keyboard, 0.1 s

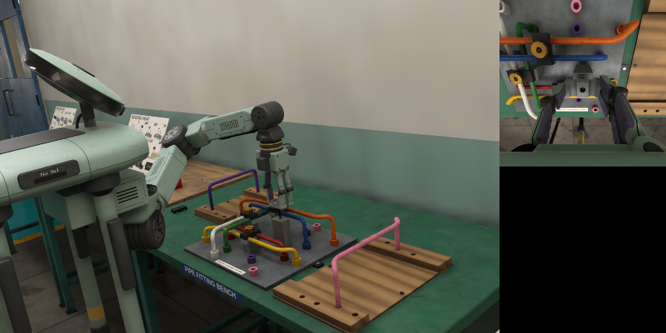R 15 490 1374, 0 100 0, 62 0 -78, 55. Base. Camera 652, -4 27 96, 99 13 0

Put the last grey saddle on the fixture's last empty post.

> f3 x9
